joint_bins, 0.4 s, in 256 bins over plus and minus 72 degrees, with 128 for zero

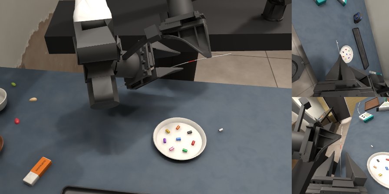R joints 10 44 85 80 27 94, 404 -66 139, -38 84 -40, 83 11 -55, 34. L joints 60 30 88 47 132 -52, 386 8 149, 68 16 -72, 72 -34 60, 0. Camera 913 -154 525, -72 3 -70, 3 100 1

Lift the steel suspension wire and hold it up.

129 128 128 125 129 128 117 128 128 128 128 128 128 0
